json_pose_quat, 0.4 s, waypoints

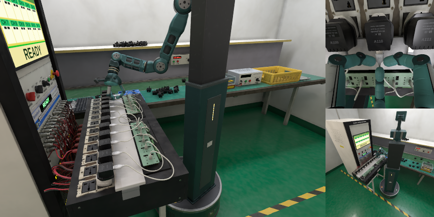R 274 370 162, -4 4 -100, 58 -81 -6, 16, tips 0 -18 137, 15 8 136, -12 7 135. Base. Camera -684 745 540, 72 -56 -41, -62 -79 -2
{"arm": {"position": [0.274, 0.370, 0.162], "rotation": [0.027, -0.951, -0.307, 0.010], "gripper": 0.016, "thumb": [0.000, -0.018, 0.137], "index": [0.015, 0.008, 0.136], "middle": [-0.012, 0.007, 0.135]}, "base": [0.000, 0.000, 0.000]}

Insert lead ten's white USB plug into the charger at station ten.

{"arm": {"position": [0.277, 0.371, 0.166], "rotation": [-0.009, -0.944, -0.327, 0.043], "gripper": 0.001, "thumb": [0.000, -0.015, 0.136], "index": [0.011, 0.007, 0.135], "middle": [-0.013, 0.007, 0.135]}}
